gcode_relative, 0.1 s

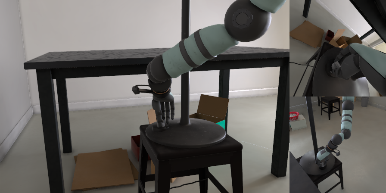R 474 237 456, -1 -7 -100, 95 -30 1, 19, tips 14 31 124, 22 64 126, 5 65 125, -12 56 122, -30 58 109. Base. Camera -429 486 769, 95 -20 -22, -21 -98 -2

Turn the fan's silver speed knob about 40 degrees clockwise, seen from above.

G91 G1 X0.0 Y0.0 Z0.0 A0.0 B0.0 C0.0 S4.2
